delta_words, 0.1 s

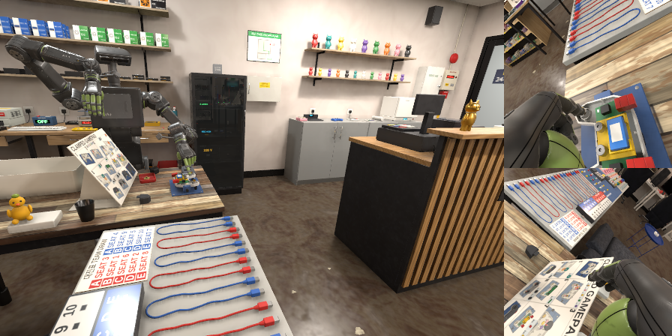R -710 137 1131, 0 100 0, 41 0 -91, 96, tips 15 -12 123, 21 106 124, 4 106 125, -13 107 122, -28 104 102. L -330 418 1147, 0 100 1, -63 0 77, 72, tips 15 12 123, 15 -106 124, 6 -43 74, -10 -40 66, -21 -39 60. Base. Camera 1244, 1 32 95, 100 -4 0

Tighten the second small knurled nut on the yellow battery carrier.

R right 0 L left 1 near 1 cw 1t500500500i500500500m500500500r500500500l500500500 B500500500
